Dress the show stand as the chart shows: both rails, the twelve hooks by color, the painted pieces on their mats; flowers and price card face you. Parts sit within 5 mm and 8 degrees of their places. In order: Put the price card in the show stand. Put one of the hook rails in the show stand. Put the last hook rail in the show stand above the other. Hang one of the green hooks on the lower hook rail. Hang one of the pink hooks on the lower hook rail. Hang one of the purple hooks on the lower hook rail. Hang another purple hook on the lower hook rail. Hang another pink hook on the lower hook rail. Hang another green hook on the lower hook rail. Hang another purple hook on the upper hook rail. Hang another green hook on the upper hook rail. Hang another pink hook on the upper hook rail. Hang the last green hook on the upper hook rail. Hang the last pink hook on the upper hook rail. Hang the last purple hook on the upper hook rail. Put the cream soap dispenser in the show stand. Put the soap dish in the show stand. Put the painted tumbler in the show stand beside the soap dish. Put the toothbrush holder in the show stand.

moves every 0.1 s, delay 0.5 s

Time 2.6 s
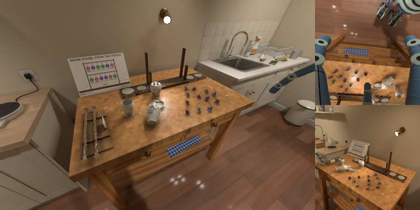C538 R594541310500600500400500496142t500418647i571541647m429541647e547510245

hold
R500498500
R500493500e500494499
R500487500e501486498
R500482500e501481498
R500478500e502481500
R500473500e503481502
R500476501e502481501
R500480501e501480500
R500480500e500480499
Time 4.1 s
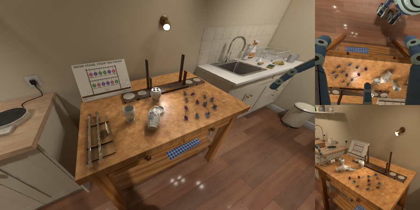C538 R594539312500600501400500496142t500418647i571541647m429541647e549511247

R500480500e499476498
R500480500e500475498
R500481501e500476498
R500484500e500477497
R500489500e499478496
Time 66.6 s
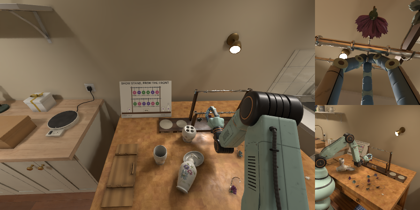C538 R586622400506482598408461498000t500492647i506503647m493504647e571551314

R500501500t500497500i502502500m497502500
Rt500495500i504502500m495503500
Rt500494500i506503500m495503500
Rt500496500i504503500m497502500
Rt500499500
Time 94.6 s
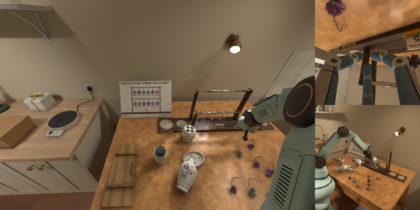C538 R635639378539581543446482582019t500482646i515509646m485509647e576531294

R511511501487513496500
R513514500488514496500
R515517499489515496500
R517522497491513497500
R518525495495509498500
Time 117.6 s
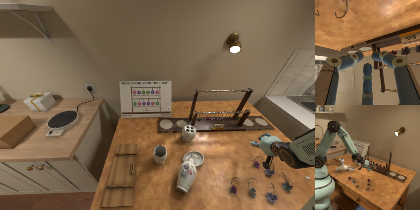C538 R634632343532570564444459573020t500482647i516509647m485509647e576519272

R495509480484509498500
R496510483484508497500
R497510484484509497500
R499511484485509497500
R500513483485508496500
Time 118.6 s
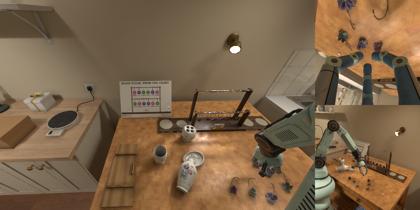C538 R629642319547588502475512596020t500482647i516509647m485509647e567518274

R504507497
R500501499500500500500
hold
hold
R506507499
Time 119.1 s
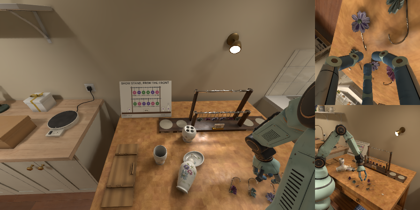C538 R633654310548584476487534593020t500482647i516509647m485509647e575527288

R513516497t500503500i498499500m502499500
R514517496t500505500i495497500m504497500
R509514496t500505500m504497500
R504508497t500505500i495497500m505497500
Rt500505500i495497500m505497500
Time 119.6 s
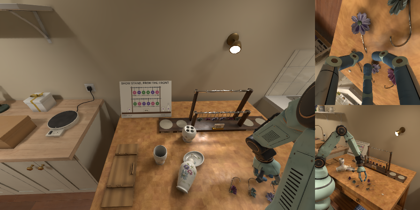C538 R634655310548584475488534593020t500482647i516509647m485509647e576528289

Rt500505500i495497500m505497500
R500500500t500505500i495497500m505497500
Rt500505500i495497500m505497500
Rt500503498i495497497m505498497
Rt500503497i495497495
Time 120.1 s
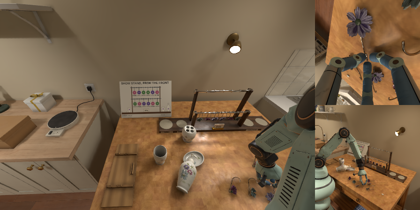C538 R639662308548584475488534593008t500488647i511506647m489506647e582533292

Rm504498496
Ri496497497
Rm503498498
hold
R500489500501500499500
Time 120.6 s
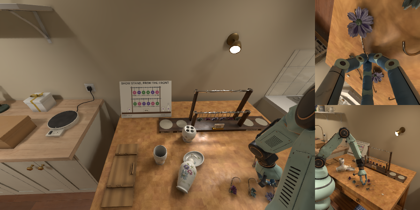C538 R639662308548584475488534593000t500492647i507504648m493504647e582533292

R499474501503500498500
R496462505507498498500
R492455510512496498500
R489454515515494499500
R487461517516493500500
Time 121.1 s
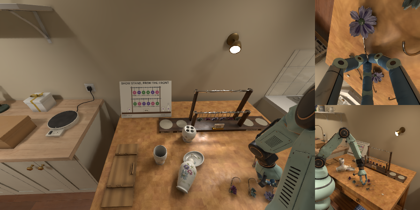C538 R639661308548584475488534593000t500492646i507504647m493504646e582533292

R486466519517492501500
R485469519517492501500
R484471520516491501500
R483473522515490501500
R483473524516490500500
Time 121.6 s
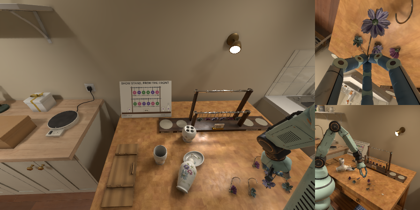C538 R635639314552586496482516597000t500492646i507504646m493503646e570519277

R481473524516489500500
R482476523514490500500
R485480520511491500500
R487483519509492500500
R485481521511491499500
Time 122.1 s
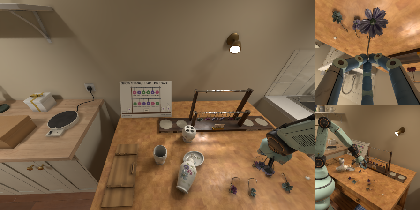C538 R626623326548582530466486593000t500492646i507504646m493503646e558511259

R481476526513489498500
R479474529514489498500
R478473532515488498500i497496498m504500499
R479475532514488499500
R478476533514487499500
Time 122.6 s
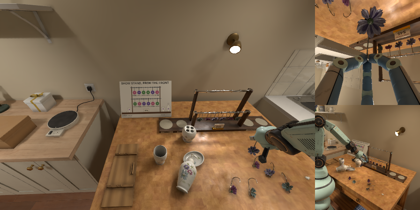C538 R617610338541572556450467580000t500492646i507504646m493503646e552510251

R479476533514487498500
R479476535515488498500m503498498
R479477535515488499500
R481478534515489499500
R482479536516489498500
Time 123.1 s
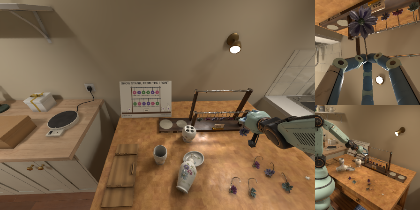C538 R605595356529553580434451556000t500492646i508503647m493504647e550509248

R482480538516489498500
R483481541515490498500i496498498m502498499
R485481545515491498500
R488485543512492498500
R493491537508494498500
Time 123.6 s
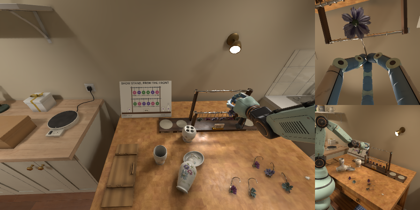C538 R593581375510527596423442525000t500492646i508503647m494504646e553510255

R497495525505497499500
R499498510
hold
hold
hold
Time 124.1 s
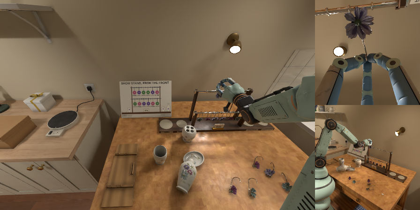C538 R585571398494503600418442497000t500492646i508504647m493504647e559515272

hold
R501499512503497503500
R501496524506495507500
R502497534506494508500
R501498538506494508500
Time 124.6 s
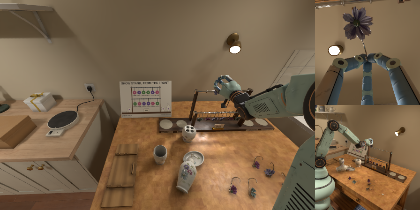C538 R584570403493500600418443494000t500492646i508504647m493504647e561518277

R499505536504497505500
R498511532
R498518523i496499498m503497498
R500524513
R500526503
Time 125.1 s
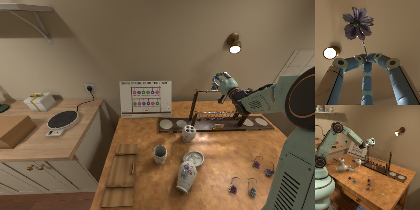C538 R584568414486491599425436484000t500492646i507504647m493504647e564523285

R500524496
R500514495
hold
hold
hold
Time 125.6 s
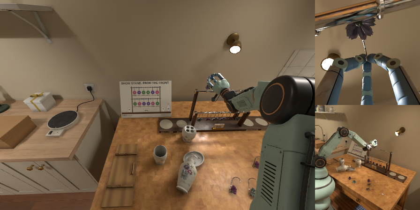C538 R584577427484488598427435481000t500492646i507504646m493503646e568533299

R503509496502500498500
R506518491503501497500
R505518485502501498500
R502512481
R501510480i497497498m503498498
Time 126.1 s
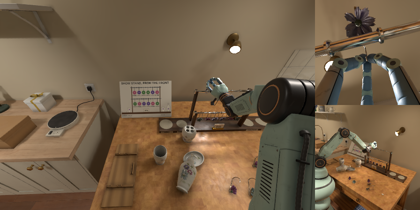C538 R584582425485488598427435481000t500492646i507504646m493503646e569535301

R501508482
R500510487
R500511492t500502499i497498499m503499499
R500508497t500501500i499500500m501500500
R500503500t500499500i501501500m499500500
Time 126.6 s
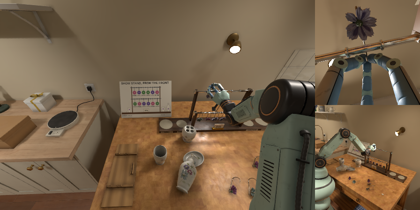C538 R586589418485486598425438480000t500492646i507504646m493503646e571536302

R500501500t500497500i503502500m497501500
Rt500495500i504502500m495502500
Ri504502500
Rm497502500
Rt500499500
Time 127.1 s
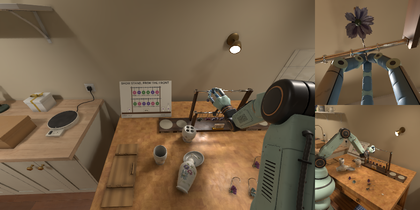C538 R586594413485486598425437480001t500491647i508504647m493504647e572536301

hold
hold
hold
hold
R501500487500501500500t500495500i503502500m497502500
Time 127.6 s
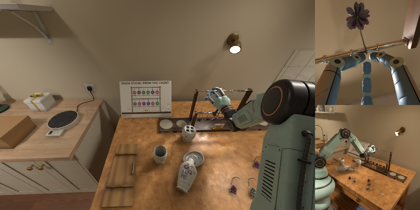C538 R586594413485486598425437480011t500487646i512507647m488506647e572536302

R502500472499501500500
R503501461495504500500m497502500
R505504457492507499500
R506506461490509496500m499501500
R507507467489510494500
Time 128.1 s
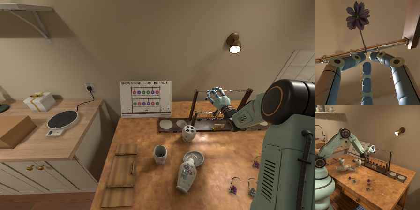C538 R586594413485486598425437480012t500487646i512507647m488506646e572536301

R507507472489510493500
R507507474489510492500
R507507475488509491500
R507507476488509491500
R508507477488508492500
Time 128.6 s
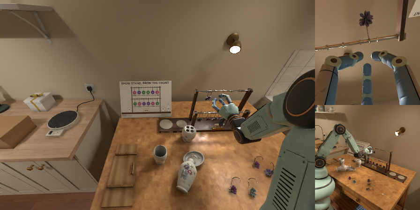C538 R589596392497499600421439497020t500482646i515509647m484508646e569526289

R509508477487508492500
R510509475486508492500
R510509474486507493500
R510509473486507495500
R511510473485506496500
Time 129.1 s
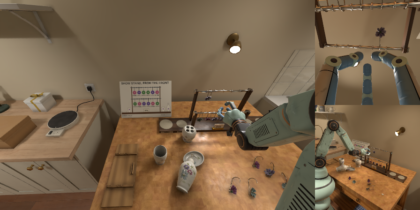C538 R593601378515519597414454522020t500482646i515509647m484509646e562518276

R513512472484506496500
R514513471484506497500
R514513469484506499500
R514513469484506500500
R515514469484505502500
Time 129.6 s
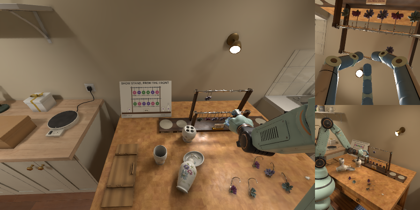C538 R599607364531540586414473543020t500482646i515509647m484509646e557513265

R516515469484505504500
R517516469484505506500
R515516471486504507500
R513512477489503506500
R509507486494502505500
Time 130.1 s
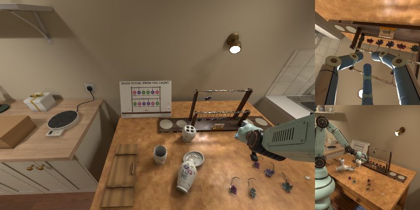C538 R607614347540562568419490557020t500482646i515509647m484509646e553510256

R506505491497501504500
R506505492498501504500
R506505492498501504500
R505506492497500503500
R506507489496501504500
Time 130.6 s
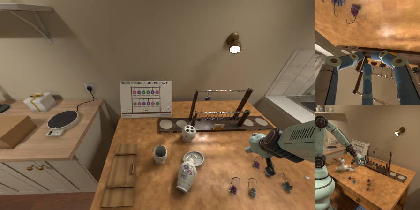C538 R614622332537580548423497564020t500482646i515509647m484509646e554510254

R509511483495502509500
R512515477494503513500
R513516477495503515500
R511516479496502515500
R510516481498502515500
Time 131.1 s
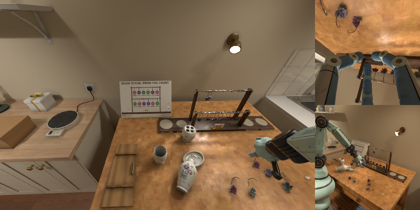C538 R616625328532585543425495566020t500482646i515509647m484509646e556510255

R509515483500502516500
R508515484503502516500
R508516485504502515500
R507518487505503515500
R505519489505503514500
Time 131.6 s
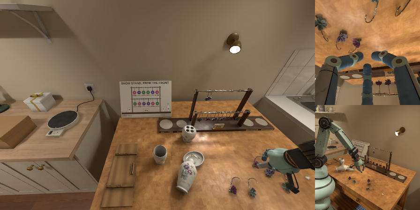C538 R621633316511593534430482570020t500482646i515509647m484509646e564512259

R503523491505502514500
R501527494505501513500
R498527500502500510500
R496522504500499506500
R496512504499499503500
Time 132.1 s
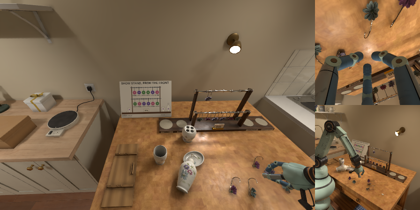C538 R625642308485590541442458570020t500482646i515509647m484509646e581518263

hold
hold
hold
R498509505500499499500
R496517511500498499500t500504500i495497500m504498500
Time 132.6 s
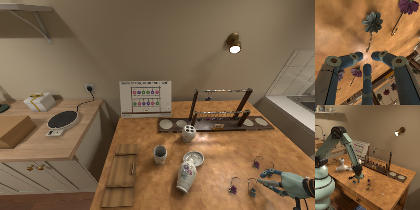C538 R624655307469584545451445568020t500482646i515509647m484509646e599528266

R496517511500498499500
R497511507t500504500i495497500m504498500
R497506502t500504500i495497499m505498500
Rt500504500i495497500m504498500
R500500500t500504500i495497500m504498500
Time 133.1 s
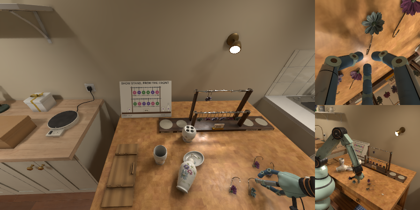C538 R623658309469584544450446568020t500482646i515509647m484509646e600530268

Rt500505500i495498500m505497500
Rt500505500i496498499
Rt500501500m502499499
Rt500502498i494496496m505497496
hold
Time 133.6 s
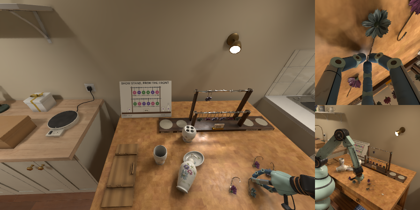C538 R622662312469584544449446567005t500489646i508504647m490506647e603533271

Rt500503498i495497497
Ri496498498m503498498
R500497500
R500485501500500498500
R499472502501499496500
